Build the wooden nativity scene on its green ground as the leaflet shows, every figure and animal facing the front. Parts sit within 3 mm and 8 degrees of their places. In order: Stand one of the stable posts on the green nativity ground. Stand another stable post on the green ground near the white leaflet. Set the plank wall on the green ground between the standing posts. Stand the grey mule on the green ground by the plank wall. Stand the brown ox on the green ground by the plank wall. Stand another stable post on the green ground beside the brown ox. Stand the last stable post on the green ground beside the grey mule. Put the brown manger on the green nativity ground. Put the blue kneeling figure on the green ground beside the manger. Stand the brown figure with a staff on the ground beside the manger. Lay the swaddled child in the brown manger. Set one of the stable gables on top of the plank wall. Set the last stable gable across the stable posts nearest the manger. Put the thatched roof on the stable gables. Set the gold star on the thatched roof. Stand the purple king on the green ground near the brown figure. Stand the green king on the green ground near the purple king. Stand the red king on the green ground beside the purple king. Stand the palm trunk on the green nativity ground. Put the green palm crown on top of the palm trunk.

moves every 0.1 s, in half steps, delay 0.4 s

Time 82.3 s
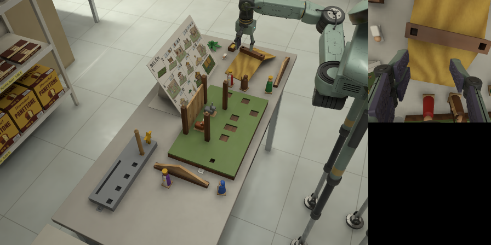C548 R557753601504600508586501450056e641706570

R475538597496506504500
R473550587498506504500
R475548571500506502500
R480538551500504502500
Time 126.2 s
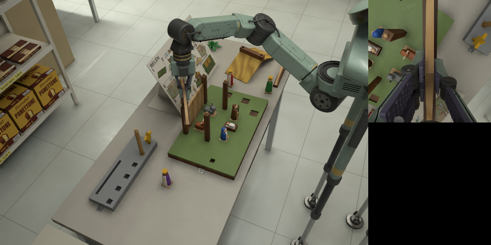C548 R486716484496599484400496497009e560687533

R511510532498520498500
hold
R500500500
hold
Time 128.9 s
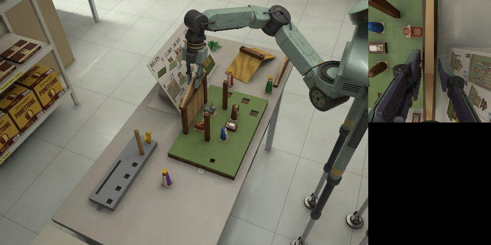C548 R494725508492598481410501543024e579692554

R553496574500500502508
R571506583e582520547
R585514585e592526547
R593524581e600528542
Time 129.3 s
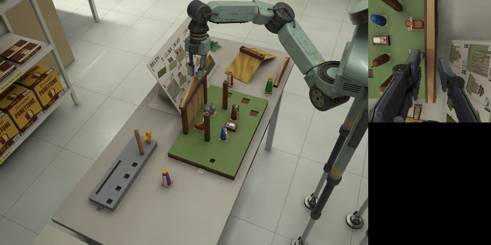C548 R498719514491598481410501544024e582689555

R597528571e601532536
R602532566
R604536564
R604538562
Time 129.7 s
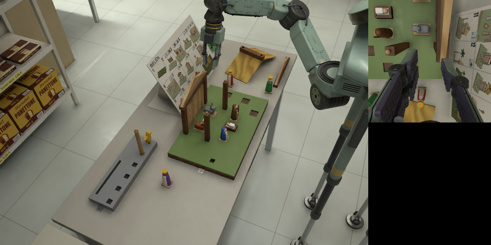C548 R514721532490598481410499544032e599693564

R604538562e612524500
R602536560e614514488
R602538562e607518482
R602540564e607506470
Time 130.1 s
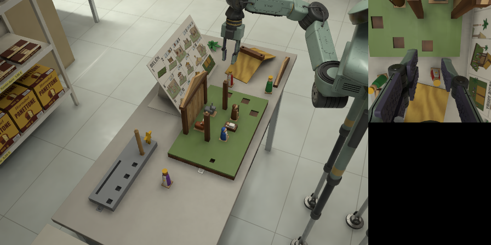C548 R536728546490598481410499544032e622700570

R600540562e599510466
R602540562e595504459
R600540560e583508459
R600542560e577522461
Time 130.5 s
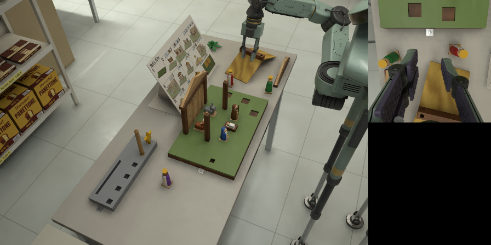C548 R558736559490598481410499544032e647705569

R598542556e568506455
R598544558e562502454
R594538555
R576532543
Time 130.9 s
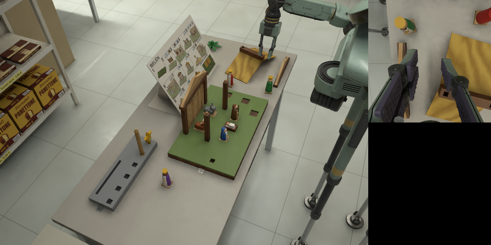C548 R580745573490598481410500544032e668707560

R557524534
R529514519
R510504506
hold
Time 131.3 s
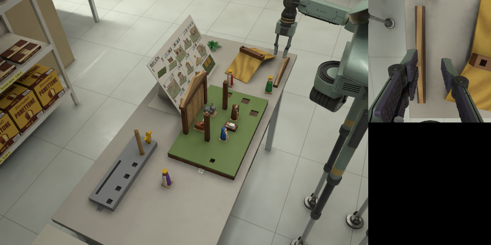C548 R601754584490598481410500544032e681710551

hold
R496520494
R494542490
R493550486
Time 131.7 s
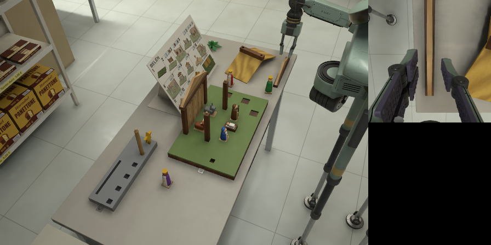C548 R606756588491598481410500544032e685713548

R493546486500498500500
R496538490
R496534492500500500500
R498528496
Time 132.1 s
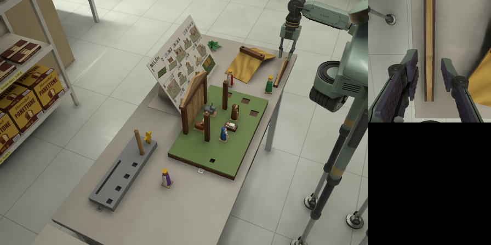C548 R606762586491598481410500544032e685715548

R500522498
R500512498
hold
hold
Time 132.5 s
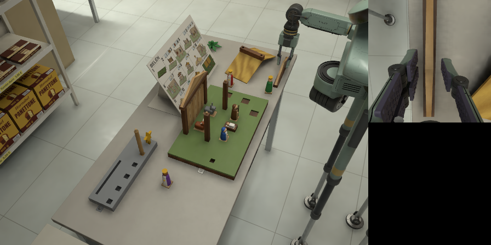C548 R605769584491598481410500543032e686719548

R500500502500500500468
hold
R500500500
hold
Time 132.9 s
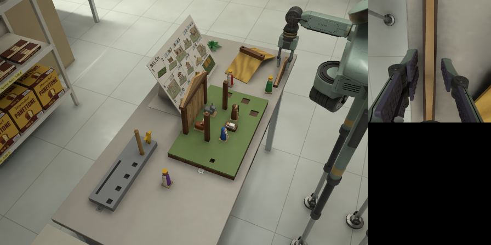C548 R604772584491598481410500543032e687720548

hold
hold
hold
hold
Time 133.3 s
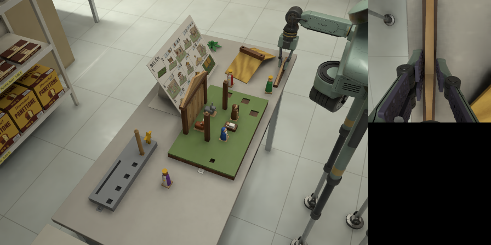C548 R604772584491598481410500543013e687720548

hold
hold
R500478498
R500456492
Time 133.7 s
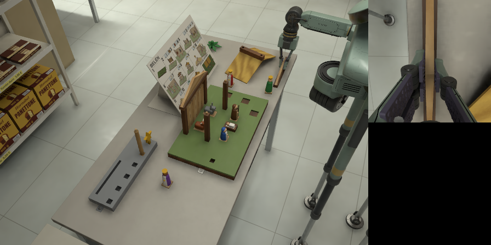C548 R604772584491598481410500543009e687720548

R497440470500496498500
R492436444500492498500
R483436421498490498500e502470490
R473438405496490498500
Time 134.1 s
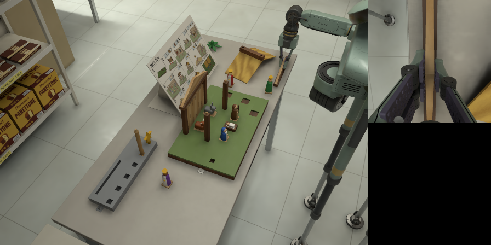C548 R604769584491598481410500543009e687720548

R456440402498492498500
R442444402498494498500
R431448406496498500500
R423450411
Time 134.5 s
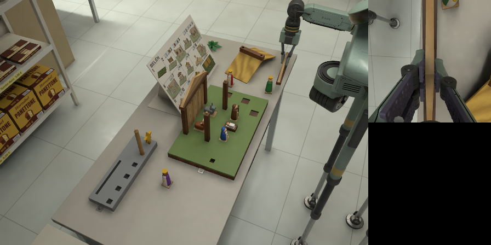C548 R602756570493598481408501538009e687712546

R415452415
R411456417498502502500e418470547
R407456417498504502500e398498566
R407458419498504502500e384508566
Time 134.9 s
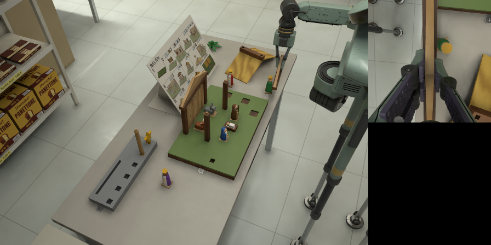C548 R589744550495598480407503536009e681702548

R407460421e378494550
R407460423498502502500e371488539
R405462425498504502500e375476521
R401464428500504502500e366480511
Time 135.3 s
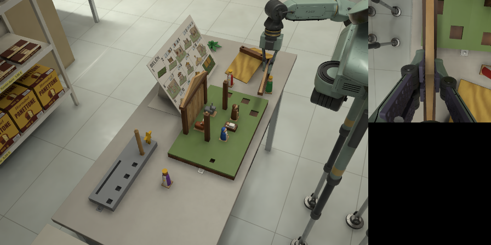C548 R570734532495598480407502537009e664694557

R395466428500504504500e360486501
R393468432500504504500e362492491
R394474436500506502500e373482475
R396482442500506502500e375496471
